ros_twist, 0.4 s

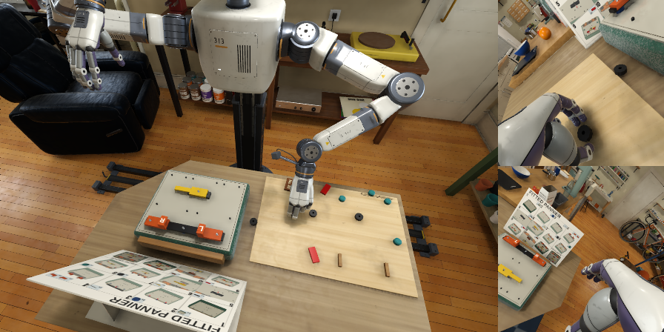R 408 -265 451, 0 0 -100, 100 0 0, 96, tips 15 -12 123, 21 106 124, 4 106 125, -13 107 122, -28 104 102. L 461 281 25, 0 0 -100, -100 0 0, 36, tips 15 -22 124, 23 -73 125, 7 -73 125, -10 -40 66, -21 -39 59. Base. Camera 889 216 772, -61 -13 -78, -21 98 -1

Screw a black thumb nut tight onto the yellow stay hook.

right_twist: {linear: {x: 0.000, y: 0.000, z: 0.000}, angular: {x: 0.00, y: 0.00, z: 0.00}}
right_gripper: {position: 0.096}
right_thumb: {thumb_x: 0.000, thumb_y: 0.000, thumb_z: 0.000}
right_index: {index_x: 0.000, index_y: 0.000, index_z: 0.000}
right_middle: {middle_x: 0.000, middle_y: 0.000, middle_z: 0.000}
right_ring: {ring_x: 0.000, ring_y: 0.000, ring_z: 0.000}
right_little: {little_x: 0.000, little_y: 0.000, little_z: 0.000}
left_twist: {linear: {x: 0.000, y: 0.001, z: -0.002}, angular: {x: 0.00, y: 0.00, z: 0.02}}
left_gripper: {position: 0.008}
left_thumb: {thumb_x: 0.003, thumb_y: -0.029, thumb_z: -0.004}
left_index: {index_x: 0.000, index_y: 0.018, index_z: -0.002}
left_middle: {middle_x: 0.000, middle_y: 0.017, middle_z: -0.004}
left_ring: {ring_x: 0.003, ring_y: 0.000, ring_z: -0.005}
left_little: {little_x: 0.001, little_y: 0.000, little_z: -0.003}
cmd_vel: {linear: {x: 0.000, y: 0.000}, angular: {z: 0.000}}
